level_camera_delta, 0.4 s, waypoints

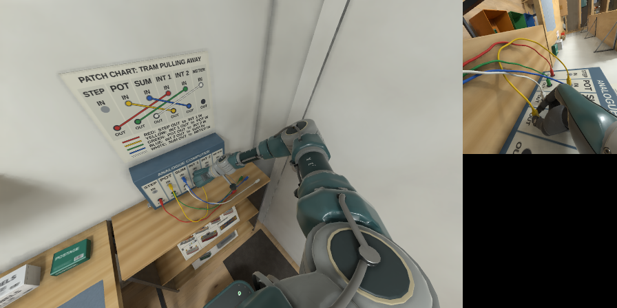R -162 667 455, -37 79 48, -79 0 -61, 0, tips 17 36 124, 16 57 126, 6 45 63, -10 43 56, -22 41 51. Base. Camera 736, 0 71 70, 100 0 0

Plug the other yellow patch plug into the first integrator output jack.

R495499512506491505500t503535481i508463478m500500499r500500499l501500501 B500500500
